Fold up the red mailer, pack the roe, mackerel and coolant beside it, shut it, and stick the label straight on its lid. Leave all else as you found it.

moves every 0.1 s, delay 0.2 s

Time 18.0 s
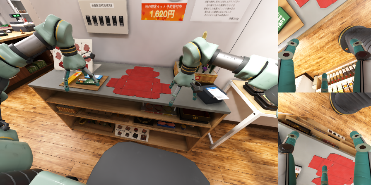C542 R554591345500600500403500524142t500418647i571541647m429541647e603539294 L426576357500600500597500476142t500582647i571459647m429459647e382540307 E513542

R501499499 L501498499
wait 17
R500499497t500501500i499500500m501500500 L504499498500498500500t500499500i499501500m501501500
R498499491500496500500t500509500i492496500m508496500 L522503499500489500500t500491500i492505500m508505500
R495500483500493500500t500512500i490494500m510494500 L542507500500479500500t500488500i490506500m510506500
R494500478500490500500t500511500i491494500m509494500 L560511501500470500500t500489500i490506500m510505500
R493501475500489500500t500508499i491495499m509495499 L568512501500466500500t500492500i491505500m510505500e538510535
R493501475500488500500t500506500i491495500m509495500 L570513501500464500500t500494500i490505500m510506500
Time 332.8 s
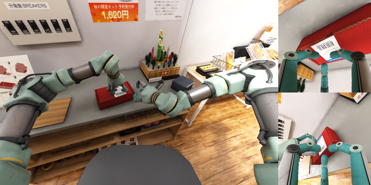C542 R498591356447534578519594472024t500480633i517510633m482510633e593542313 L469599369502593537410518460031t500523633i520488632m480488633e407558315 E500542

hold
R507493495t500492500i508504500m493504500 L490481488t500509500i507496500m492496500
R514489492t500486503i515508506m486509506 L479464477t500512505i512493507m487493507
R520484489t500485506i515508507m486508507 L467454466t500513506
R521483486 L462457459
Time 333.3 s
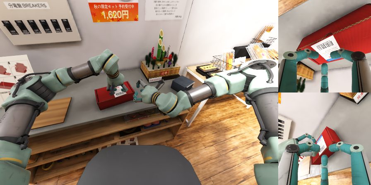C542 R499590356447534578519594472031t500476633i520512633m479512633e594541313 L468597367502593537410518460038t500527633i523486633m477487633e406557315 E500542

R522482487 L458464454
R523483487t500498501 L455470452t500503502
R523483488 L452477448t500501501
R522484488 L452484447i501500500
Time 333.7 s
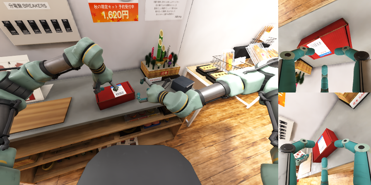C542 R507584352447534578519594472058t500463639i533518639m468518640e602537307 L455583354502593538410519460059t500538639i532481639m468481640e391548306 E500542

R516488491 L464490459t500499499
Rt500499501 L479494475
hold
hold
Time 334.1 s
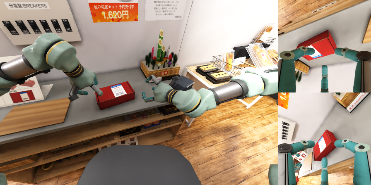C542 R512581349447534578519594472059t500463639i533519640m468518640e608534303 L443579341503592538410519460059t500538639i533481639m468481640e380546297 E500542

hold
L500499499
R500498498
hold
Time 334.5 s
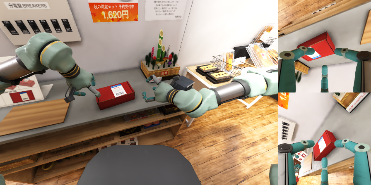C542 R513581349447534578519594472059t500462640i533519640m468518640e609534302 L441578340502593537410518460059t500537639i533481639m468481640e378546294 E500542

hold
hold
hold
hold
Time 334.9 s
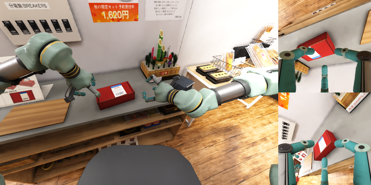C542 R513581349447534578519594472059t500462640i533519640m468518640e609534302 L441579340502593537410518460059t500537639i533481639m468481640e378546294 E500542

hold
hold
hold
hold
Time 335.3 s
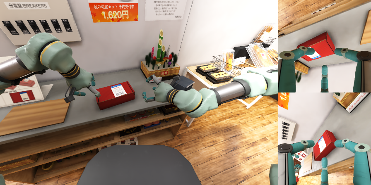C542 R513581349447534578519594472059t500462640i533519640m468518640e609534302 L441579340502593537410518460059t500537639i533481639m468481640e378546294 E500542

done
